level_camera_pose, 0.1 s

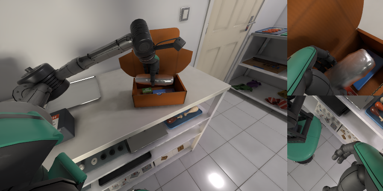R 395 378 -2, 7 88 -47, -67 39 64, 60, tips 15 9 124, 24 85 125, 6 85 125, -9 41 66, -22 39 59. L 27 257 410, 0 100 -1, -23 -1 -97, 48, tips 15 -13 125, 21 -76 125, 4 -75 125, -12 -75 121, -27 -74 109. Base. Head 32 33. Camera 1274, -5 65 76, 100 8 0
R599595250507588453433539564060t500500500i500500500m500500500r500500500l500500500 L507564353500600499477499403048t500500500i500500500m500500500r500500500l500500500 B500500500 E500500

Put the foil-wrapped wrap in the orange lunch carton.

R599595249507588453433539564060i500501500m500500501 L509566354499600499493499400033t500481498i500508499m500507499r500502499l500501500 E499501
